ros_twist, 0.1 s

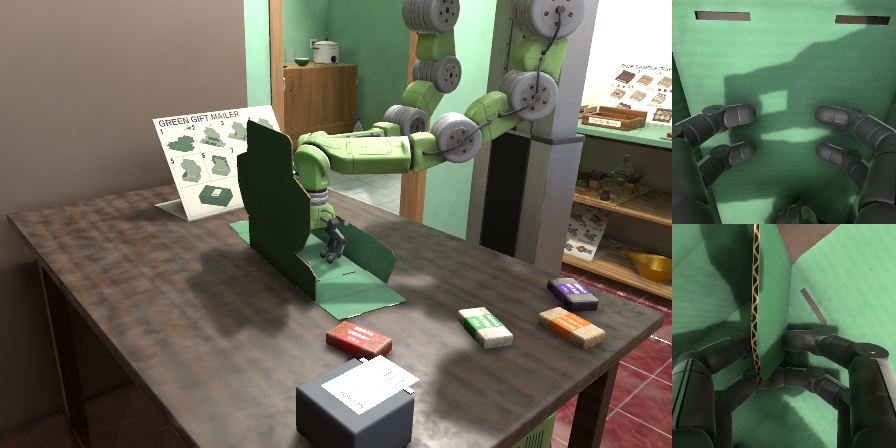R 540 -119 9, 38 1 -92, -47 -86 -20, 0, tips 18 -9 131, 18 6 128, -18 4 129, -18 -5 129. L 503 4 4, 0 0 -100, 100 6 0, 46, tips 18 32 133, 18 -30 133, -18 -32 133, -18 37 133. Base. Camera 1002 1072 544, -43 -83 -35, -89 45 2

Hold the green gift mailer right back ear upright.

right_twist: {linear: {x: 0.000, y: 0.000, z: 0.000}, angular: {x: 0.00, y: 0.00, z: 0.00}}
right_gripper: {position: 0.000}
right_thumb: {thumb_x: 0.000, thumb_y: 0.000, thumb_z: 0.000}
right_index: {index_x: 0.000, index_y: 0.000, index_z: 0.000}
right_middle: {middle_x: 0.000, middle_y: 0.000, middle_z: 0.000}
right_ring: {ring_x: 0.000, ring_y: 0.000, ring_z: 0.000}
left_twist: {linear: {x: -0.010, y: 0.149, z: 0.053}, angular: {x: -0.10, y: 0.05, z: 1.00}}
left_gripper: {position: 0.048}
left_thumb: {thumb_x: 0.000, thumb_y: 0.000, thumb_z: 0.000}
left_index: {index_x: 0.000, index_y: -0.008, index_z: -0.010}
left_middle: {middle_x: 0.000, middle_y: 0.005, middle_z: -0.010}
left_ring: {ring_x: 0.000, ring_y: -0.017, ring_z: -0.002}
cmd_vel: {linear: {x: 0.000, y: 0.000}, angular: {z: 0.00}}
